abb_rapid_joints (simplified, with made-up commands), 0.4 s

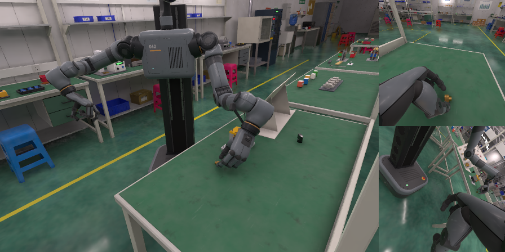R joints -18 68 16 125 98 -82 -82, 399 -367 761, 24 -11 -96, -16 98 -15, 36, tips 17 10 114, 27 82 115, 6 44 74, -13 40 67. L joints 27 15 14 82 44 -85 6, 632 266 709, -18 -56 -81, -98 9 16, 15, tips 17 -24 124, 25 -68 125, 6 -44 75, -13 -40 67. Torso joints 502. Base. Camera 1240 224 1163, -88 -10 -46, -9 100 -5
T_ROB_R: MoveAbsJ [-18.3,68.5,16.2,124.9,98.1,-82.0,-82.2], v10, fine, tool0;
T_ROB_R: g_MoveTo 36.3;
T_ROB_R: Set_thumb [17.1,10.1,113.7];
T_ROB_R: Set_index [27.1,82.3,115.4];
T_ROB_R: Set_middle [5.6,43.5,74.5];
T_ROB_R: Set_ring [-13.1,40.1,66.7];
T_ROB_L: MoveAbsJ [26.8,15.2,14.2,81.9,43.7,-85.5,5.8], v10, fine, tool0;
T_ROB_L: g_MoveTo 15.1;
T_ROB_L: Set_thumb [16.9,-24.2,123.8];
T_ROB_L: Set_index [25.4,-68.1,124.7];
T_ROB_L: Set_middle [5.6,-43.7,75.2];
T_ROB_L: Set_ring [-13.1,-40.2,66.9];
Set_torso [502.3];
Set_base [0.0,0.0,0.0];

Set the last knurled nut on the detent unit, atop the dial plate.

T_ROB_R: g_MoveTo 35.9;
T_ROB_R: Set_thumb [17.2,10.6,113.9];
T_ROB_R: Set_index [26.9,82.0,115.1];
T_ROB_R: Set_middle [5.6,43.5,74.6];
T_ROB_L: MoveAbsJ [26.2,14.6,13.7,81.5,43.3,-84.3,5.4], v30, fine, tool0;
T_ROB_L: g_MoveTo 15.0;
T_ROB_L: Set_thumb [16.8,-24.4,123.8];
T_ROB_L: Set_index [25.3,-68.5,124.8];
T_ROB_L: Set_middle [5.6,-43.7,75.5];
T_ROB_L: Set_ring [-13.1,-40.7,66.6];
